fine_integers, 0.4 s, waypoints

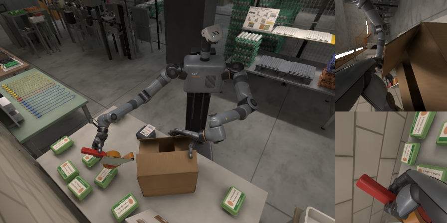R 674 -614 314, 89 46 8, 34 -53 -78, 16, tips 15 30 124, 25 61 124, 6 63 125, -14 64 121. L 638 -149 369, 45 -64 -62, 78 62 -8, 96, tips 17 37 106, 32 -130 106, 6 -131 108, -21 -131 104. Base. Camera 1197 -136 1154, -73 -9 -68, -9 100 -4
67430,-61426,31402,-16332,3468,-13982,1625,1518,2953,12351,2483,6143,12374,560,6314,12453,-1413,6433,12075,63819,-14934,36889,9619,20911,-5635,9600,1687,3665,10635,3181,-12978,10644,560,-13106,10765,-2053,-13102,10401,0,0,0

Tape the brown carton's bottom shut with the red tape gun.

68819,-62302,29983,-15936,6664,-13078,123,2113,5655,11352,2397,4811,11952,560,5509,12190,-1404,5844,11954,64148,-14780,30151,9584,20937,-5615,9600,1714,3673,10623,3138,-12953,10652,560,-13074,10777,-2029,-13117,10393,1,0,-8
